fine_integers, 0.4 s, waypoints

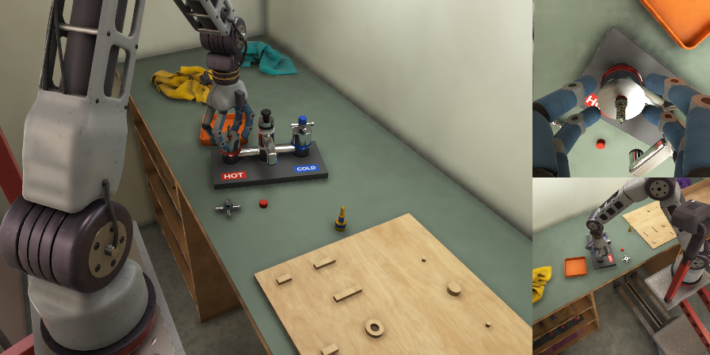R 659 350 93, -1 0 -100, 94 34 -1, 47, tips 18 -32 146, 18 31 147, -18 31 147, -18 -31 147. Base. Camera 348 -484 690, 34 69 -64, 90 -44 -1
65914,35017,9296,-18079,-25637,134,4670,1845,-3153,14645,1842,3117,14675,-1842,3093,14659,-1842,-3090,14651,0,0,0

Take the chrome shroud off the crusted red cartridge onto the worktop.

65900,35009,8618,-18079,-25642,98,3041,1845,-2264,14643,1842,2271,14673,-1842,2253,14657,-1842,-2249,14649,7,6,1
